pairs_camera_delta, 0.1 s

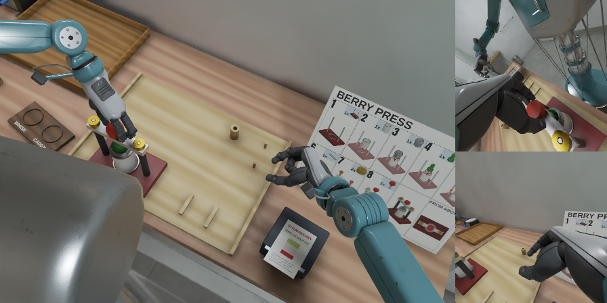R 99 36 843, -74 12 66, 31 -81 50, 15, tips 15 25 125, 15 68 126, 7 44 74. L -255 -52 915, -6 51 86, -75 -59 30, 45, tips 16 -16 125, 21 -76 126, 4 -76 125. Camera 960, 5 -51 -86

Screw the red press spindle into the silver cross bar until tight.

R: position x=+0 y=+0 z=+0 grip=+1 thumb thumb_x=+0 thumb_y=+0 thumb_z=+0 index index_x=+0 index_y=+0 index_z=+0 middle middle_x=-1 middle_y=+0 middle_z=+0 | L: position x=-1 y=-1 z=-1 rotation rx=+1.2 ry=-12.7 rz=-21.2 thumb thumb_x=-1 thumb_y=-1 thumb_z=+0 index index_x=+0 index_y=-1 index_z=+0 middle middle_x=+0 middle_y=-1 middle_z=+0
